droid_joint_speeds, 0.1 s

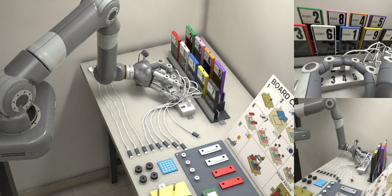R joints -42 68 14 103 74 -99 103, 605 422 68, 98 9 -17, 10 -100 1, 0, tips 0 -12 158, 30 121 160, 0 7 161, -30 126 155. Torso joints 844. Base. Camera 361 -1024 1251, 7 74 -67, 100 -9 1

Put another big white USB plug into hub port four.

[-0.01, 0.08, -0.02, -0.03, 0.00, -0.02, 0.05, 1.00, 0.000, 0.000, 0.000, 0.000, 0.000, 0.000, 0.000, 0.000, 0.000, 0.000, 0.000, 0.000, -0.001, 0.000, 0.000, 0.00]
